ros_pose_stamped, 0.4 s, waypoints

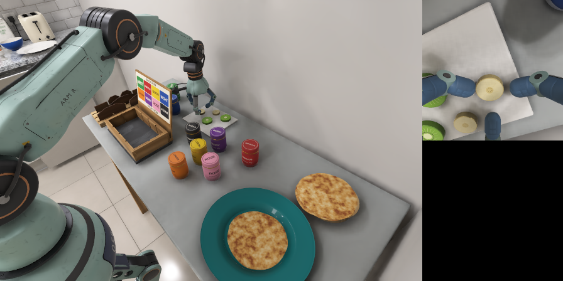R 537 358 26, 1 0 -100, 67 74 0, 40, tips 0 -28 133, 24 14 133, -24 14 133. Base. Camera 217 -407 565, 31 69 -66, 87 -49 -10
pose: {position: {x: 0.5371, y: 0.3584, z: 0.0263}, orientation: {x: 0.358, y: 0.934, z: 0.000, w: 0.004}}
gripper: {position: 0.0401}
thumb: {thumb_x: 0.0000, thumb_y: -0.0281, thumb_z: 0.1327}
index: {index_x: 0.0244, index_y: 0.0137, index_z: 0.1327}
middle: {middle_x: -0.0243, middle_y: 0.0142, middle_z: 0.1328}
base: {forward: 0.0000, left: 0.0000, turn_left: 0.000}

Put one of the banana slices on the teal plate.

pose: {position: {x: 0.5372, y: 0.3541, z: 0.0138}, orientation: {x: 0.357, y: 0.934, z: 0.000, w: 0.004}}
gripper: {position: 0.0404}
thumb: {thumb_x: 0.0000, thumb_y: -0.0280, thumb_z: 0.1327}
index: {index_x: 0.0244, index_y: 0.0143, index_z: 0.1325}
middle: {middle_x: -0.0245, middle_y: 0.0144, middle_z: 0.1328}
base: {forward: -0.0002, left: -0.0001, turn_left: 0.000}
